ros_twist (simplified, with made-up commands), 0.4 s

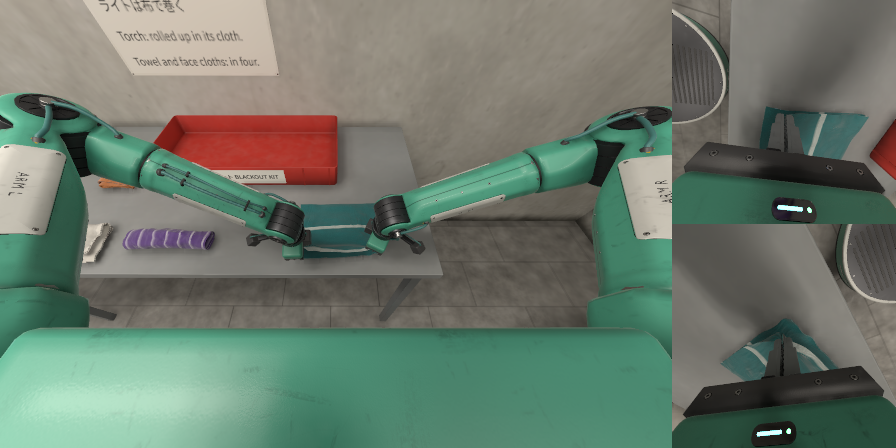R 472 -123 33, 24 0 -97, -86 46 -21, 2. L 456 110 34, 25 1 -97, 97 4 25, 2. Base. Head 0 55. Camera 128 0 626, 57 0 -82, 0 -100 0

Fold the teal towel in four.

right_twist: {linear: {x: -0.009, y: 0.001, z: -0.010}, angular: {x: 0.00, y: -0.02, z: 0.01}}
right_gripper: {position: 0.003}
left_twist: {linear: {x: -0.009, y: 0.000, z: -0.009}, angular: {x: 0.00, y: -0.03, z: 0.00}}
left_gripper: {position: 0.003}
cmd_vel: {linear: {x: 0.000, y: 0.000}, angular: {z: 0.000}}
head: {pan: 0.00, tilt: 0.00}
